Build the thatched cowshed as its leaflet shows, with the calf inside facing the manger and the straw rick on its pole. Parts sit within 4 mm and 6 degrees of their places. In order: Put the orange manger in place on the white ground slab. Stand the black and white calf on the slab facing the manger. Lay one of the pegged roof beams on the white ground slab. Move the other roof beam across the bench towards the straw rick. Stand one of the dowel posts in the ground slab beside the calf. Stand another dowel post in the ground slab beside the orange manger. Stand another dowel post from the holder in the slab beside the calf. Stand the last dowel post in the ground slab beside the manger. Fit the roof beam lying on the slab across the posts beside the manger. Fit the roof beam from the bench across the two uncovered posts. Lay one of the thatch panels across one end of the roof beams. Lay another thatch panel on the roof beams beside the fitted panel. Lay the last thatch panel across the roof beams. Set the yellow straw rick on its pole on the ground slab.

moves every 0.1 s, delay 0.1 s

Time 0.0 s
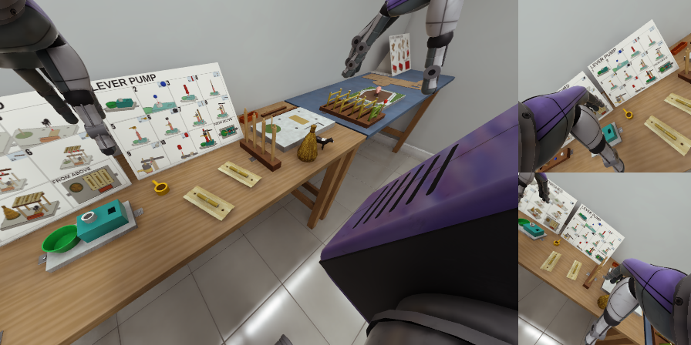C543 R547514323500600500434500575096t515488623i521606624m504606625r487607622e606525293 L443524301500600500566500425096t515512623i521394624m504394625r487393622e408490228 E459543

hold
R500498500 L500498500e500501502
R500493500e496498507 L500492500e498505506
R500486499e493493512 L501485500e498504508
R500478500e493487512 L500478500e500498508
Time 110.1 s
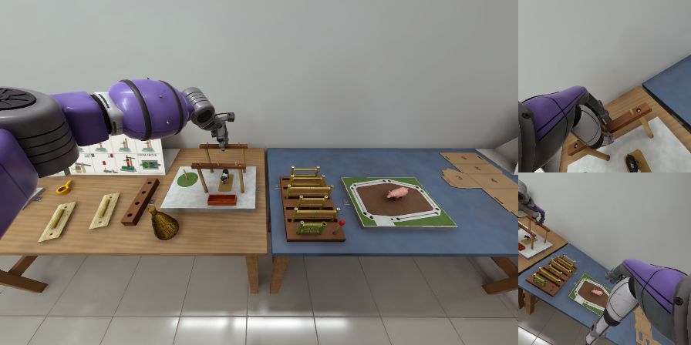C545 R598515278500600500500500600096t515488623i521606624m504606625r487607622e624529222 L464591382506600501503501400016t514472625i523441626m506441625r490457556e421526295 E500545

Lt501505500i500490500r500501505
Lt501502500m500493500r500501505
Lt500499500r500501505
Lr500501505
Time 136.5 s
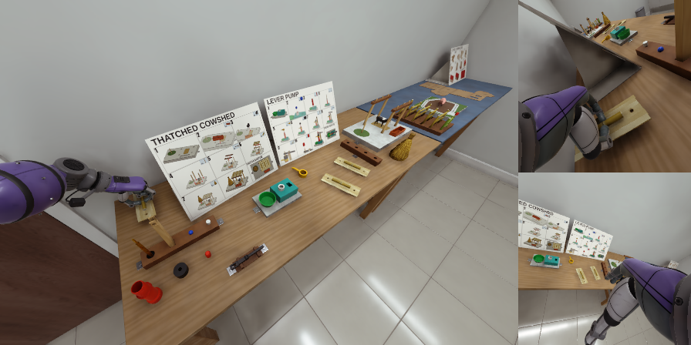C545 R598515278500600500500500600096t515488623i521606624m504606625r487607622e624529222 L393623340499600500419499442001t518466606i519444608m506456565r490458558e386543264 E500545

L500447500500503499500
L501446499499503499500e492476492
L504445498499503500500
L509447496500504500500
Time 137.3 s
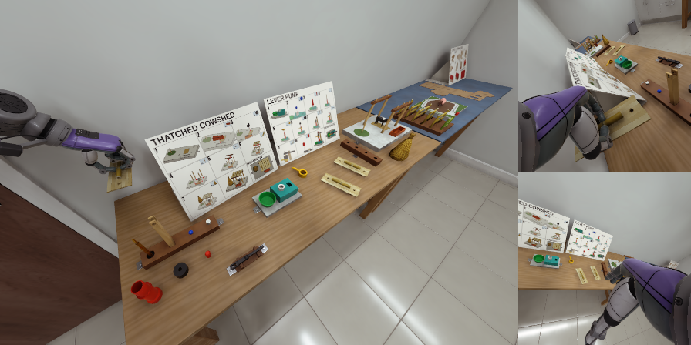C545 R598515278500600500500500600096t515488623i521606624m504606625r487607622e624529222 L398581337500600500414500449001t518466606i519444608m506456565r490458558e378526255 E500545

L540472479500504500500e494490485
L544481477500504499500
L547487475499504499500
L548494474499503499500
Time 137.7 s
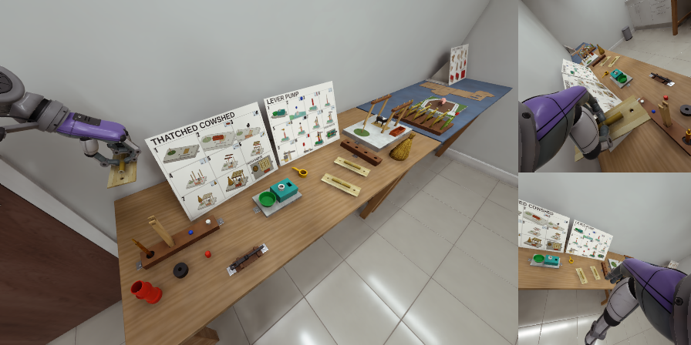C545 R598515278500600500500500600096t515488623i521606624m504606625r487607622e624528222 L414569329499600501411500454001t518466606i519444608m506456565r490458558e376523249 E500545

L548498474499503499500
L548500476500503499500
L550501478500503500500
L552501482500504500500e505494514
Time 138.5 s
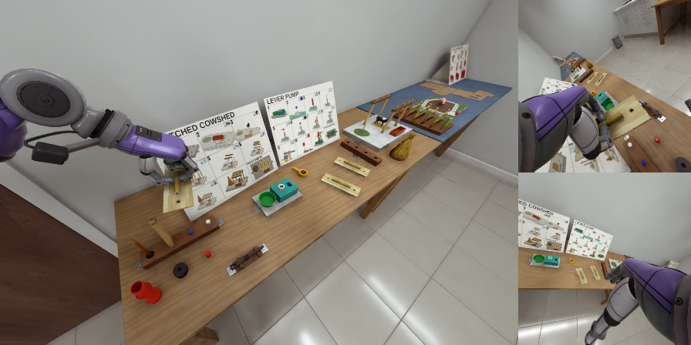C545 R598515278500600500500500600096t515488623i521606624m504606625r487607622e624528222 L452567313500600500407500462001t518466606i519444608m506456565r490458558e379520255 E500545

L553501511500504499500e529492543
L551501517500503499500e533492542
L549501522501503500500e538491541
L547501527501503500500
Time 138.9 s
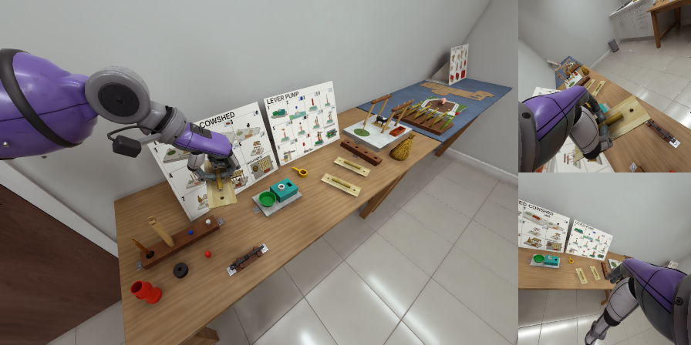C545 R598515278500600500500500600096t515488623i521606624m504606625r487607622e624528222 L475568315500600499406500467001t518466606i519444608m506456565r490458558e390517273 E500545

L545500531501503500500
L543501534500503499500
L541501534500503499500
L542501536501503499500e547504525
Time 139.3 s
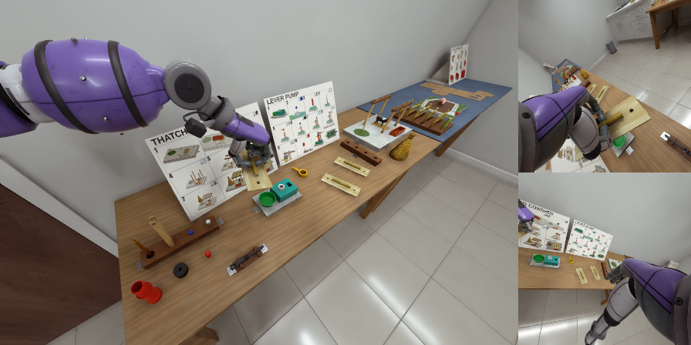C545 R598515278500600500500500600096t515488623i521606624m504606625r487607622e624529222 L496568329500600499404499472001t518466606i519444608m506456565r490458558e408517288 E500545

L542500535501503500500e549503521
L541500535501503500500e552505518
L540502534
L536510531501502500500
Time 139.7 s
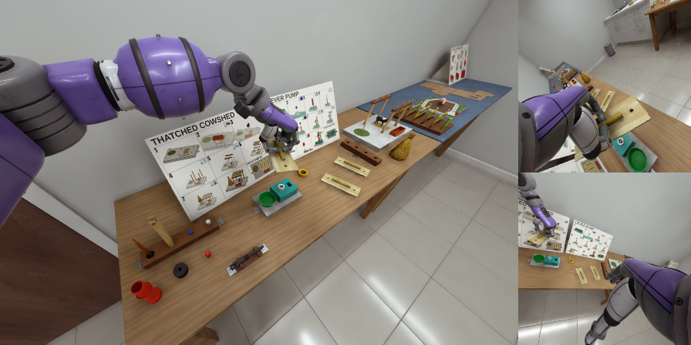C545 R598515278500600500500500600096t515488623i521606624m504606625r487607622e624528222 L513568343500600499403500476001t518466606i519444608m506456565r490458558e429519298 E500545

L529518525501503500500
L517521516
L506520508501502499500
L499512503
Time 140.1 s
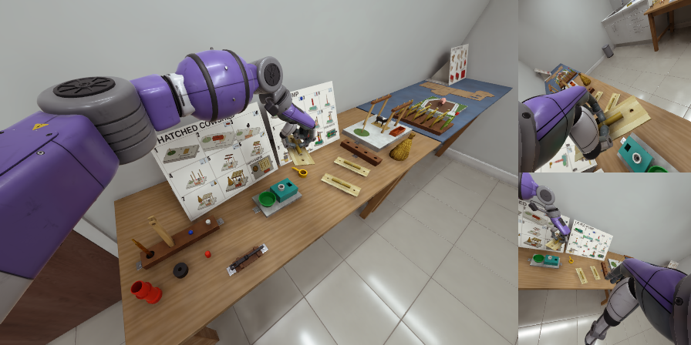C545 R598515278500600500500500600096t515488623i521606624m504606625r487607622e624529222 L526574353500600499402500480001t518466606i519444608m506456565r490458558e448525301 E500545

L499505501501500500500
hold
L500500500
hold
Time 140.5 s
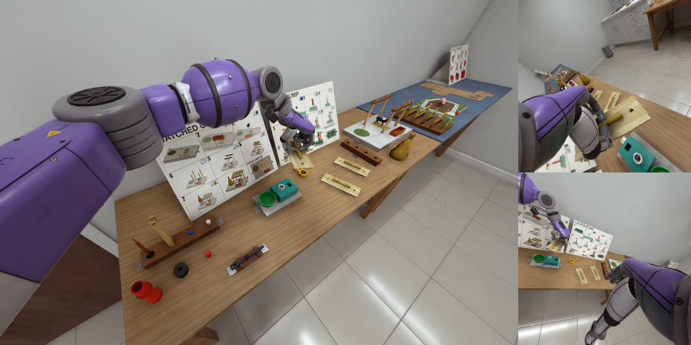C545 R598515278500600500500500600096t515488623i521606624m504606625r487607622e624529222 L526577354500600500402500480001t518466606i519444608m506456565r490458558e448527301 E500545

B500499500
B501497500
B502496501
B502495502
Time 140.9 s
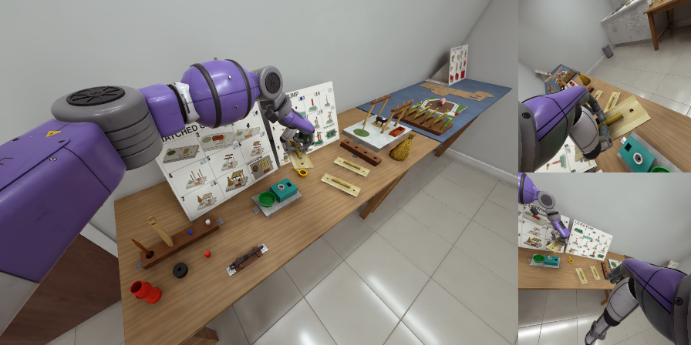C545 R598515278500600500500500600096t515488623i521606624m504606625r487607622e624529222 L526577354500600500402500480001t518466606i519444608m506456565r490458558e448527301 E500545

B503493502
B503491502
B504490502
B504488503
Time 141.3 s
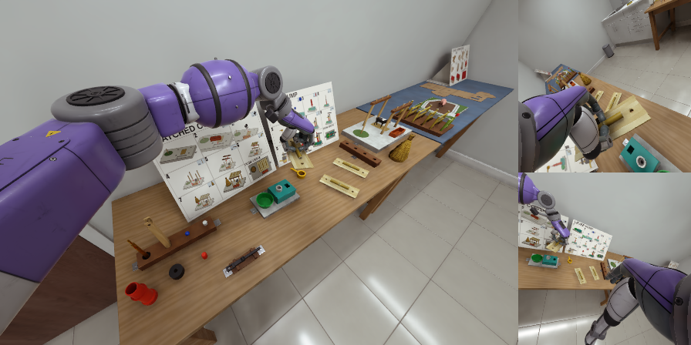C545 R598515278500600500500500600096t515488623i521606624m504606625r487607622e624529222 L526577354500600500402500480001t518466606i519444608m506456565r490458558e448527301 E500545

B505487503
B506485503
B506483504
B507482504
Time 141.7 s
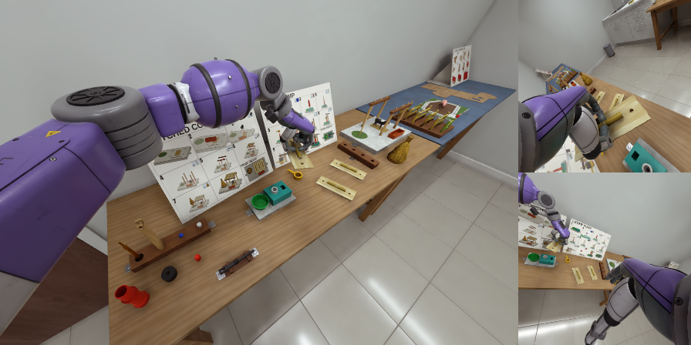C545 R598515278500600500500500600096t515488623i521606624m504606625r487607622e624529222 L526577354500600500402500480001t518466606i519444608m506456565r490458558e448527301 E500545

B507481505
B508479505
B508478505
B509476505
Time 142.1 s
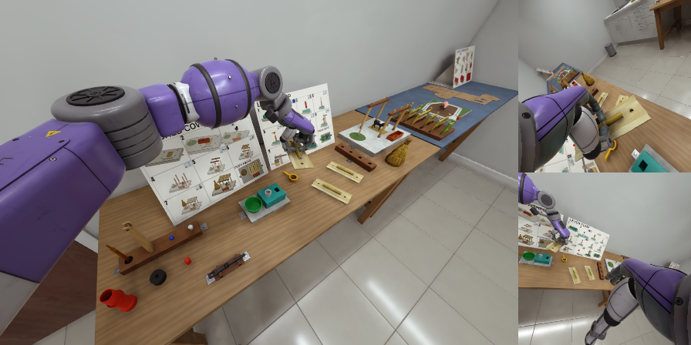C545 R598515278500600500500500600096t515488623i521606624m504606625r487607622e623529221 L526577354500600500402500480001t518466606i519444608m506456565r490458558e447527301 E500545

B509475505
B510474506
B510473507
B511471507
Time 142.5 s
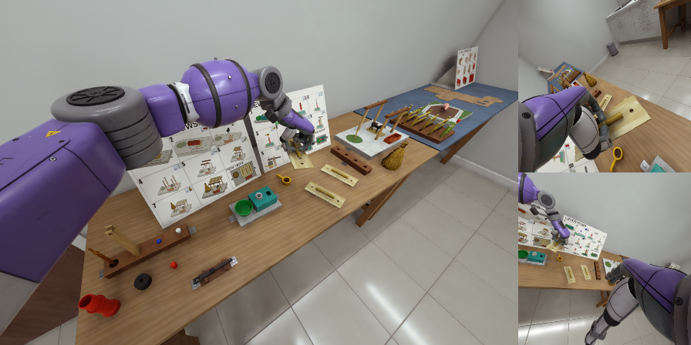C545 R598515278500600500500500600096t515488623i521606624m504606625r487607622e623529221 L526577354500600500402500480001t518466606i519444608m506456565r490458558e447527301 E500545

B511470507
B512469507
B512468507
B513466508
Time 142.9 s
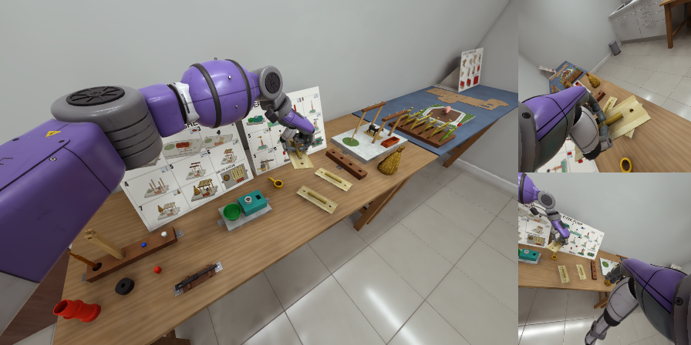C545 R598515278500600500500500600096t515488623i521606624m504606625r487607622e623529221 L526577354500600500402500480001t518466606i519444608m506456565r490458558e447527301 E500545

B513465508
B513465508
B514464508
B514464509
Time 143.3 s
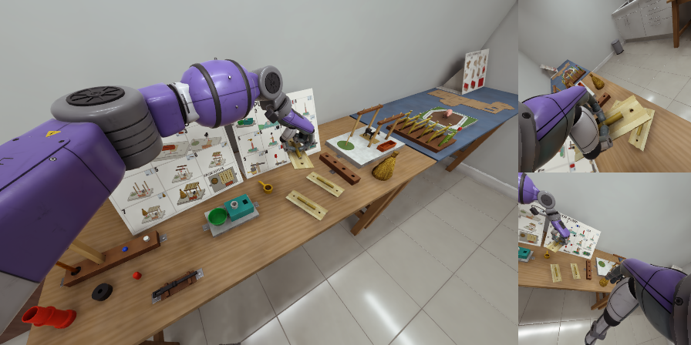C545 R598515278500600500500500600096t515488623i521606624m504606625r487607622e622529221 L526577354500600500402500480001t518466606i519444608m506456565r490458558e446527300 E500545

B514462509
B515461509
B515460509
B516460509
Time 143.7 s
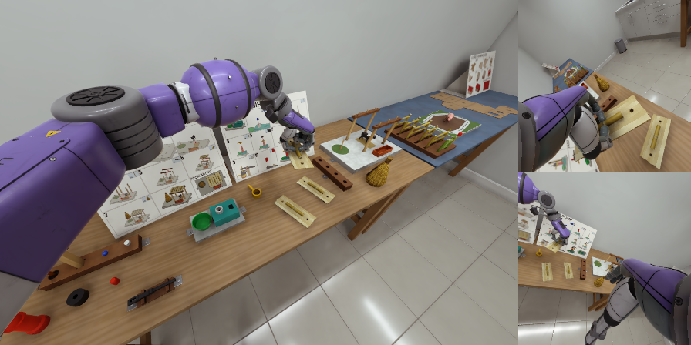C545 R598515278500600500500500600096t515488623i521606624m504606625r487607622e622529221 L526577354500600500402500480001t518466606i519444608m506456565r490458558e446527301 E500545

B515459509
B516459510
B516458510
B516457510
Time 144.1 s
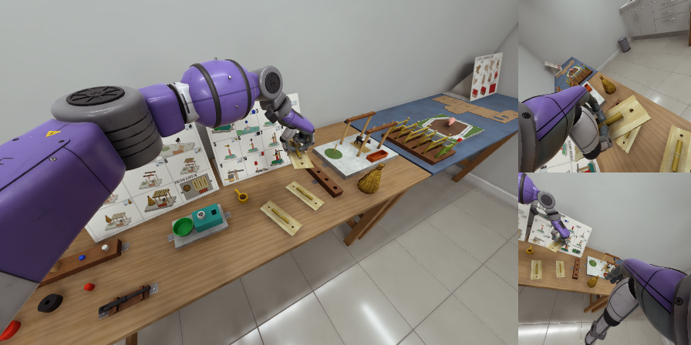C545 R598515278500600500500500600096t515488623i521606624m504606625r487607622e622529221 L526577354500600500402500480001t518466606i519444608m506456565r490458558e446527300 E500545

B516457509
B516457510
B516458510
B517457510
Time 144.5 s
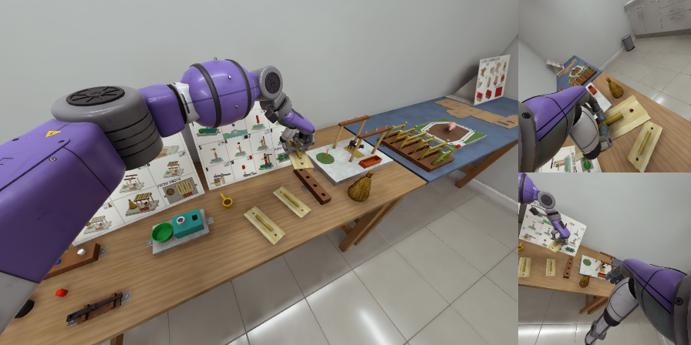C545 R598515278500600500500500600096t515488623i521606624m504606625r487607622e622529221 L526577354500600500402500480001t518466606i519444608m506456565r490458558e446527300 E500545

B517456510
B517456510
B517456511
B517456510
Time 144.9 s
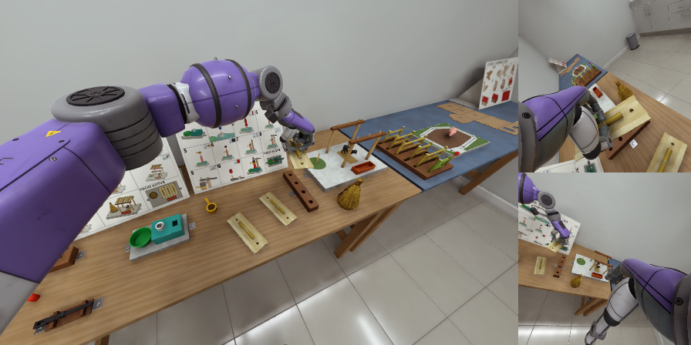C545 R598515278500600500500500600096t515488623i521606624m504606625r487607622e622529221 L526577354500600500402500480001t518466606i519444608m506456565r490458558e446527300 E500545

B516456510
B516456510
B516457510
B517457510
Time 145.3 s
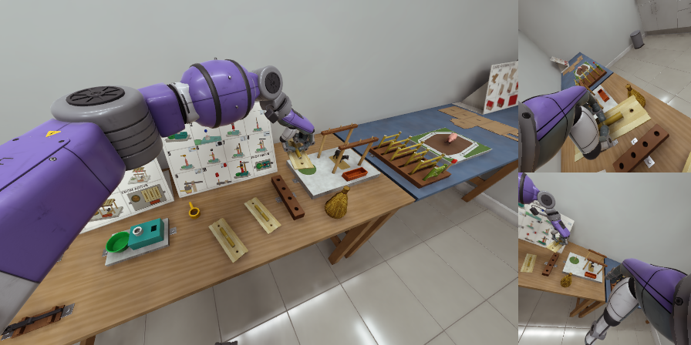C545 R598515278500600500500500600096t515488623i521606624m504606625r487607622e622529221 L526577354500600500402500480001t518466606i519444608m506456565r490458558e446527300 E500545

B517457510
B516458510
B516458510
B516458510
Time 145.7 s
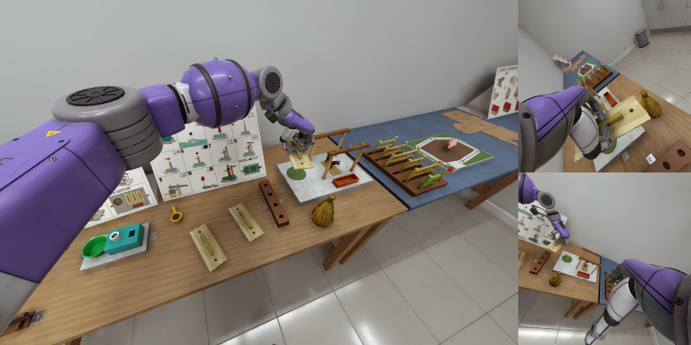C545 R598515278500600500500500600096t515488623i521606624m504606625r487607622e622529221 L526577354500600500402500480001t518466606i519444608m506456565r490458558e446527300 E500545

B515459509
B515460509
B515460509
B515461509
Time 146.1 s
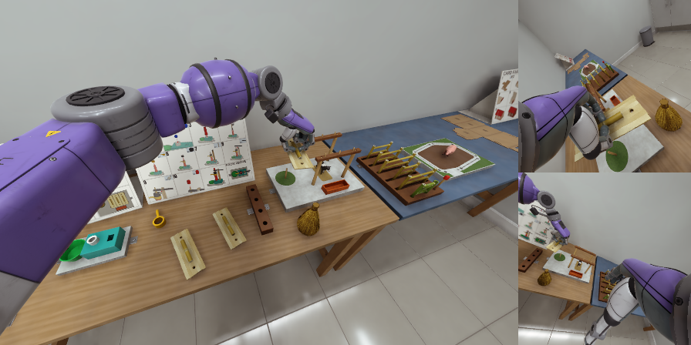C545 R598515278500600500500500600096t515488623i521606624m504606625r487607622e622529221 L526577354500600500402500480001t518466606i519444608m506456565r490458558e446527300 E500545

B514462509
B514463509
B514464508
B514464508
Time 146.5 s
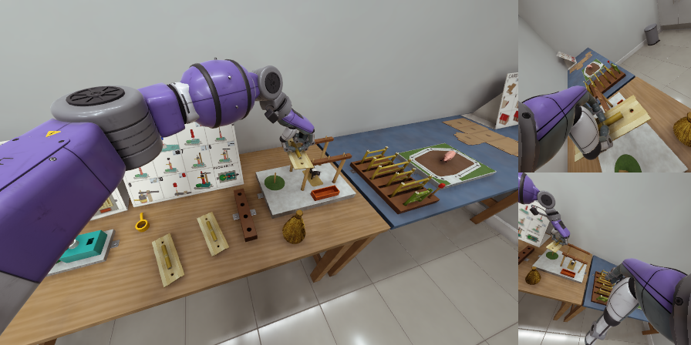C545 R598515278500600500500500600096t515488623i521606624m504606625r487607622e622529221 L526577354500600500402500480001t518466606i519444608m506456565r490458558e446527300 E500545

B513466508
B512467508
B512468507
B512469507
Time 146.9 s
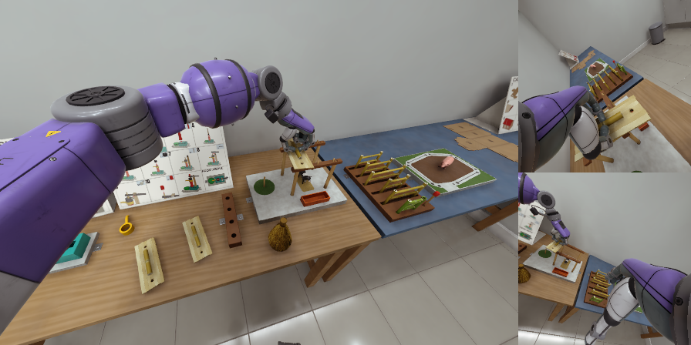C545 R598515278500600500500500600096t515488623i521606624m504606625r487607622e623529221 L526577354500600500402500480001t518466606i519444608m506456565r490458558e447527301 E500545

B511470507
B511471507
B511472506
B510474506
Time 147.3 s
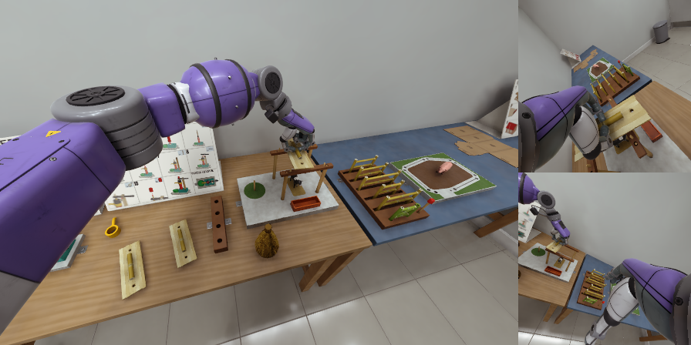C545 R598515278500600500500500600096t515488623i521606624m504606625r487607622e624529222 L526577354500600500402500480001t518466606i519444608m506456565r490458558e448527301 E500545

B509475506
B509477506
B508478505
B507480504
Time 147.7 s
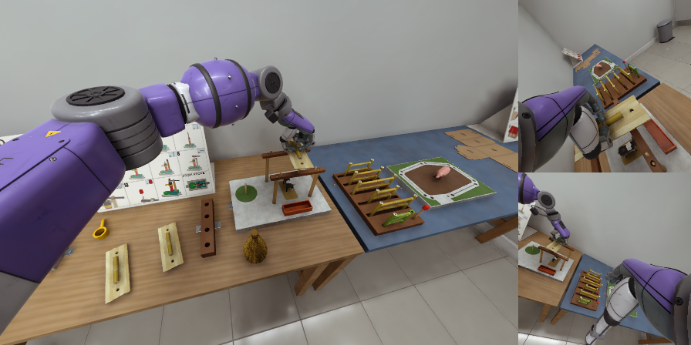C545 R598515278500600500500500600096t515488623i521606624m504606625r487607622e623529221 L526577354500600500402500480001t518466606i519444608m506456565r490458558e447527301 E500545

B507481504
B507482504
B506483504
B506485504
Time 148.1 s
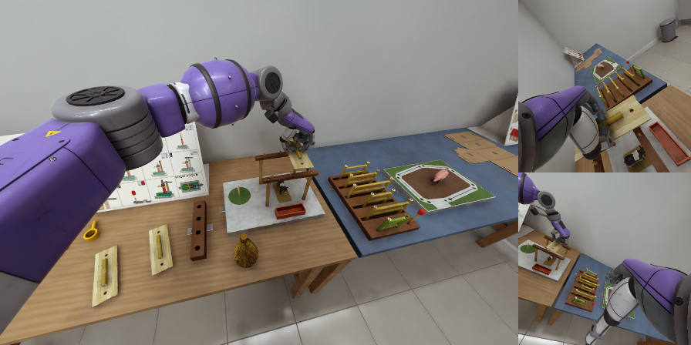C545 R598515278500600500500500600096t515488623i521606624m504606625r487607622e623529222 L526577354500600500402500480001t518466606i519444608m506456565r490458558e447527301 E500545

B505487503
B504489503
B503491502
B503492502
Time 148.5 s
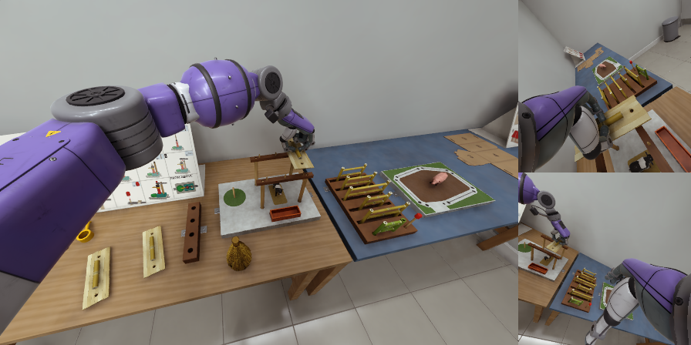C545 R598515278500600500500500600096t515488623i521606624m504606625r487607622e624529222 L526577354500600500402500480001t518466606i519444608m506456565r490458558e448527301 E500545

B503493501
B502494501
B502496501
hold
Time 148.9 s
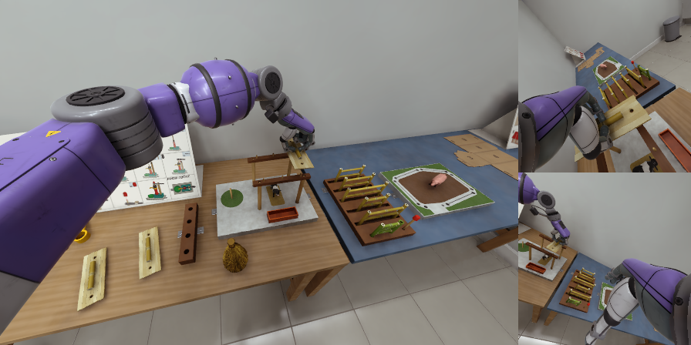C545 R598515278500600500500500600096t515488623i521606624m504606625r487607622e624529222 L526577354500600500402500480001t518466606i519444608m506456565r490458558e448527301 E500545

hold
hold
hold
hold
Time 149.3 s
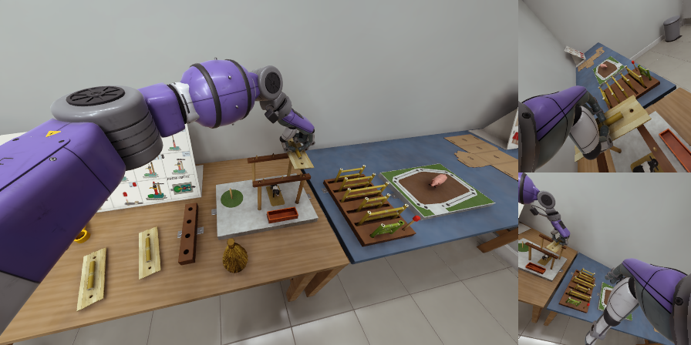C545 R598515278500600500500500600096t515488623i521606624m504606625r487607622e624529222 L526577354500600500402500480001t518466606i519444608m506456565r490458558e448527301 E500545

hold
hold
L500505501500499500500
L501509502
L501512502500498499500
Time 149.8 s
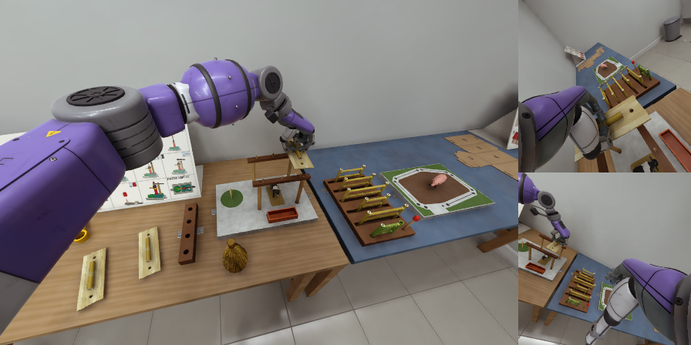C545 R598515278500600500500500600096t515488623i521606624m504606625r487607622e624529222 L526577354500600500402500480001t518466606i519444608m506456565r490458558e448527301 E500545

L501512502
L501512502501498499500
L501512502501498499500
L501511502
